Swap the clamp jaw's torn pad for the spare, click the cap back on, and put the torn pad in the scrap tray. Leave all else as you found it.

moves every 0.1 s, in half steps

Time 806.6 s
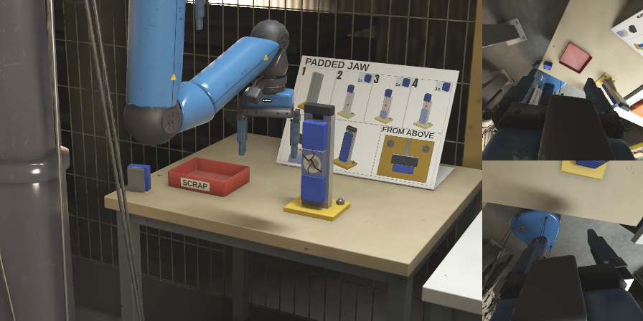C518 R512624637500600500598500483094e460589581 L461574731500600500599500483094e413540672

hold
B501505500
B503518500
B506533500
B508544500
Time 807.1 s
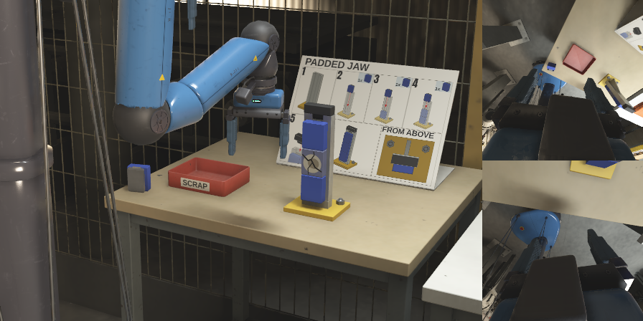C518 R504624640499600501598501483094e453589583 L454574734499600500598501483094e406540674

B509549500
L486500505 B508546500
B506536500
B503519499
hold
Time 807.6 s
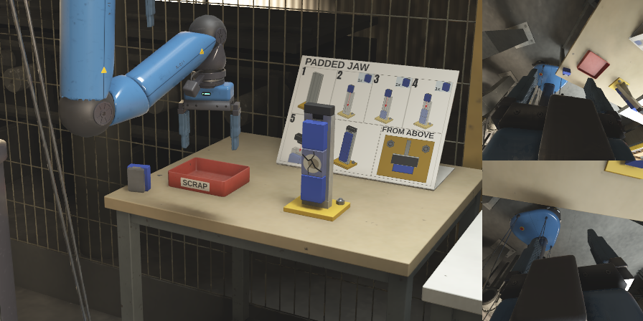C518 R482623648501600500598499483094e433589591 L431574742501600499599499483094e386540682

hold
hold
hold
hold
hold
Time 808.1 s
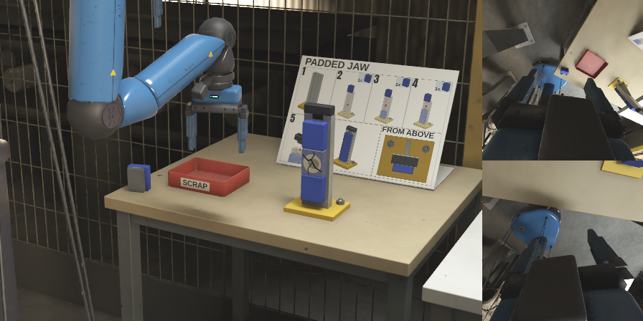C518 R486624646500600500598500482094e434589590 L435574741500600500598500483094e387540681

hold
hold
hold
hold
R522490506506504499500 B500500500
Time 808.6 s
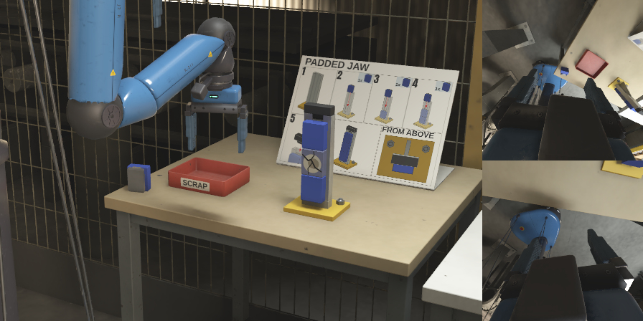C518 R486624647500600500598500482094e434589590 L435574741500600500598500483094e387540682

R543480514512508495500
R563470520519514492500
R580466523523516490500
R592464524525516490500
R594464522527518490500
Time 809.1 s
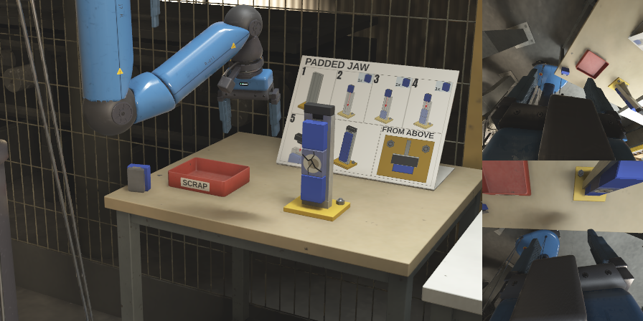C518 R504616652508598518596498470094e440589598 L434574741500600500598500483094e386540682

R592462522527518490500
R590462524525516490500
R586462524525516490500
R580462521523516490500
R567470518519514492500
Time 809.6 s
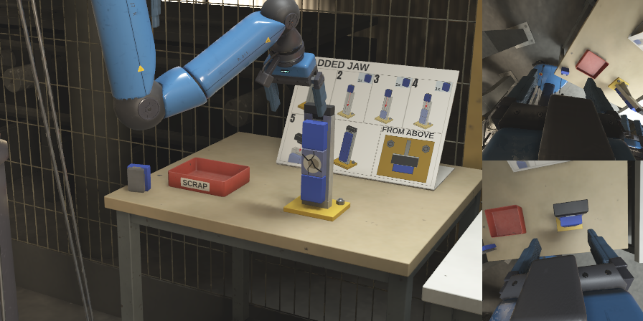C518 R531605659521589540589499454094e452589605 L434574741500600500598500483094e386540682

R547480512514510495500
R524490504
R506496501502502498500
R498498500500500498500
hold
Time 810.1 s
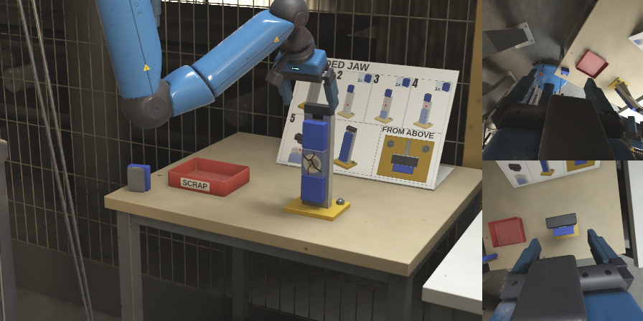C518 R535603660524587544587500451094e456588606 L434574741500600500598500483094e386540682

R500500502500500500490
R511502517
R519504532
R523510536
R521514534
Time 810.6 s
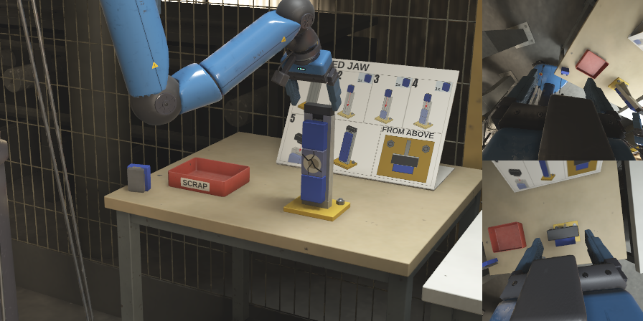C518 R539605667524587544587500451084e459587608 L434574741500600500598500483094e386540682

R516516525
R511518517
R505510508
hold
hold
R500500500500500500467
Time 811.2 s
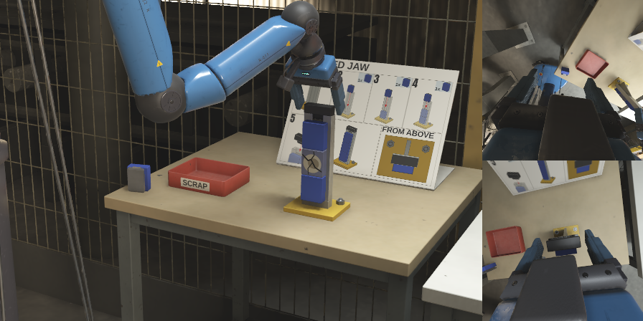C518 R541608670524587544587500451084e461587610 L434574741500600500598500483094e386540682

R500500500
hold
hold
hold
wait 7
R496498500
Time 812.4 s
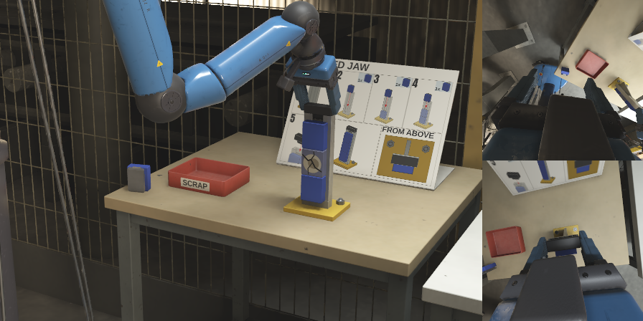C518 R541608670524587544587500451063e462587610 L434574741500600500598500483094e386540682

hold
hold
hold
R496488500
R496478500
R498470498
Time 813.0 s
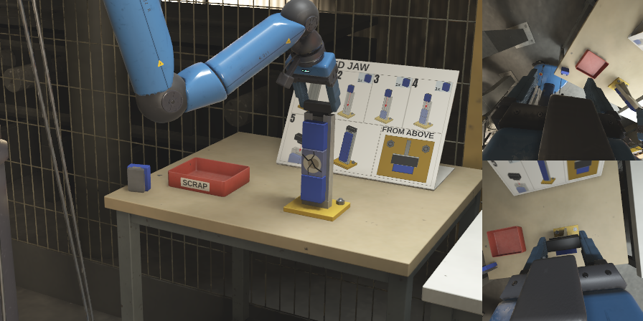C518 R541605670524587543587500451063e462587610 L434574741500600500598500483094e386540682

R496468502
R483470511
R464478523
R440494539
R423512549
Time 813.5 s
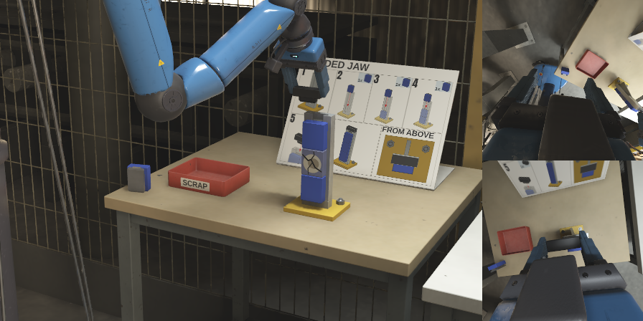C518 R533600675524587543587500451063e460587611 L434574741500600500598500483094e386540682

R421534549
R430554544
R447574533
R464590525
R476598516
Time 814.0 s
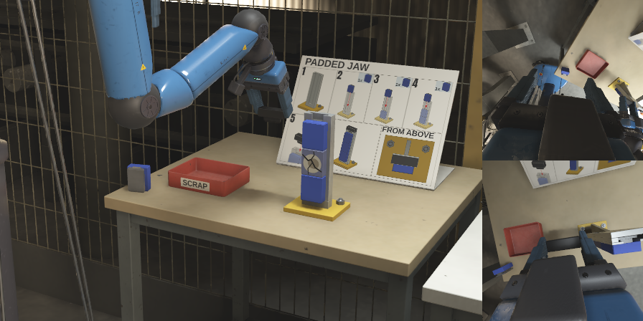C518 R516616687524587543587500451063e449589606 L434574741500600500598500483094e386540682

R485600511
R489600509
R489600509
R489602507
R492600505
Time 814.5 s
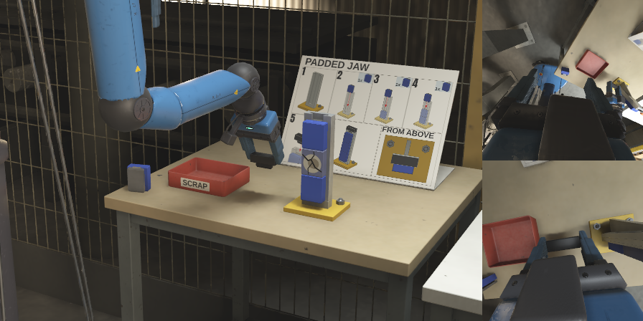C518 R513645690524587543587500451063e446589604 L434574741500600500598500483094e386540682

R496582502
R498562500
R500540500
R500522498
R500508498
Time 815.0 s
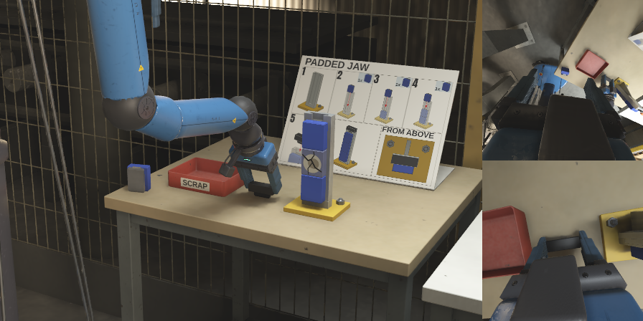C518 R512660690524587544587500451063e447589606 L434574741500600500598500483094e386540682

hold
hold
R500500500500500500521
hold
hold
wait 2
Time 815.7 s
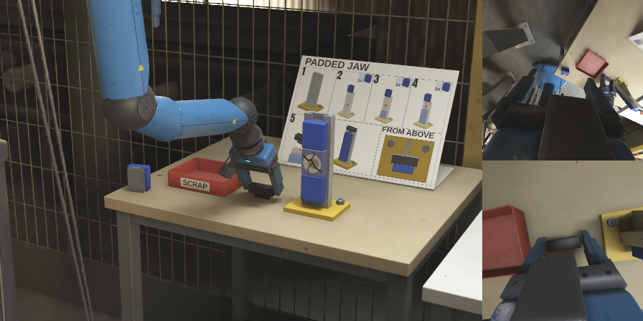C518 R512661690524587544587500451080e447589606 L434574741500600500598500483094e386540682

hold
hold
hold
R497476494
R493452483500500500488
R491436465
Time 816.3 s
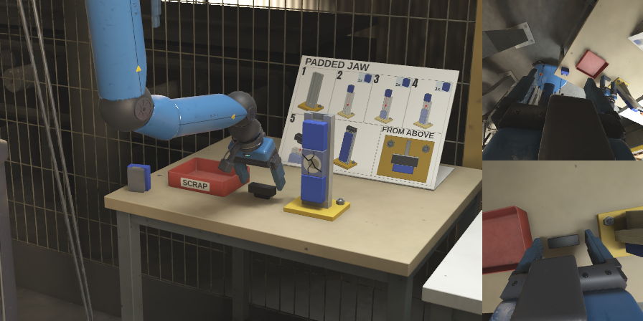C518 R512657689524587544587500451084e445589603 L434574741500600500598500483094e386540682

R491430447
R498430436
R510432431
R524434432
R536436435
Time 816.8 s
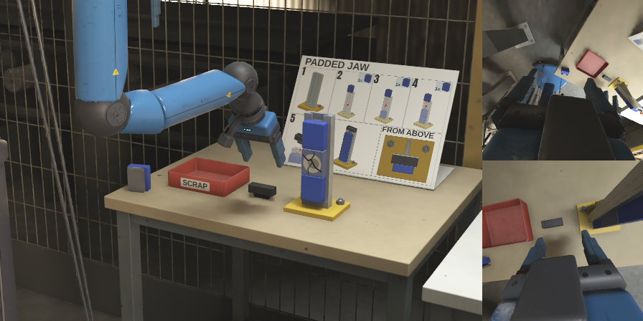C518 R513636671524586544587500451072e436589595 L434574741500600500598500483094e386540682

R547438442
R559442449
R566446454
R566452460
R558466483
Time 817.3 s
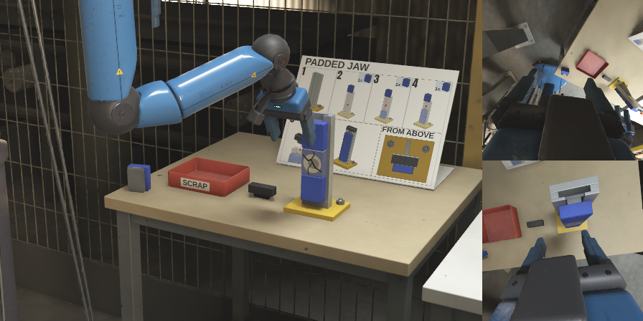C518 R528621658524586544587500451072e443589600 L434574741500600500598500483094e386540682

R546482506
R530494519
R518502524
R512502525
R510502521
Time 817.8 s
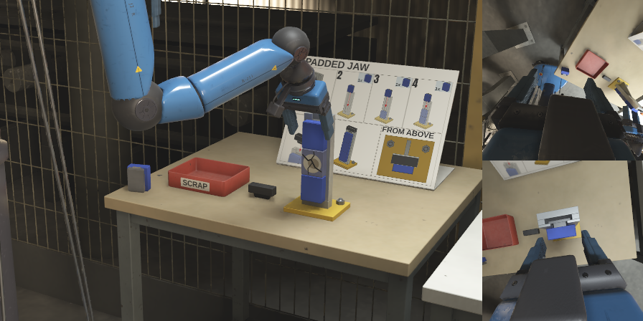C518 R536619662524587544587500451072e452589604 L434574741500600500598500483094e386540682

R507500513
hold
hold
R500500498500500498464
hold
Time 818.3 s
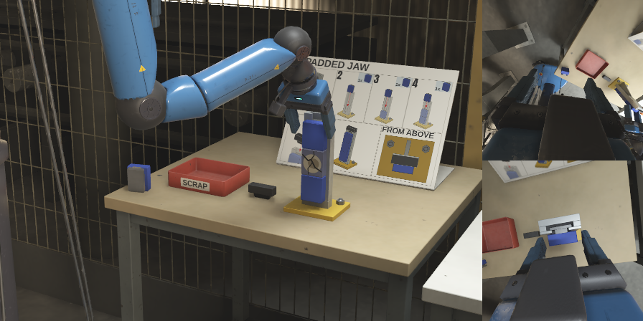C518 R537619664524587544587500451072e453589605 L434574741500600500598500483094e386540682

hold
hold
hold
hold
hold
hold
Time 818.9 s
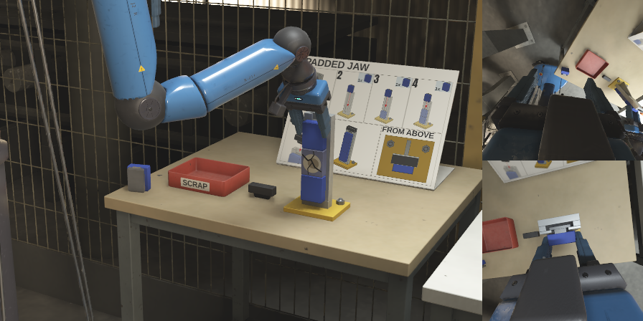C518 R537619664525586544587500451048e453589605 L434574741500600500598500483094e386540682

R500480500
R500458500
R498436500
R498426500
R500426500
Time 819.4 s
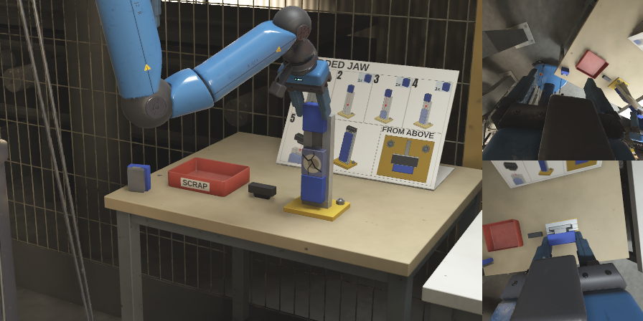C518 R537609664525587543587499451048e456588607 L434574741500600500598500483094e386540682

R498436498
R501462488
R504494476
R506530458
R509560445
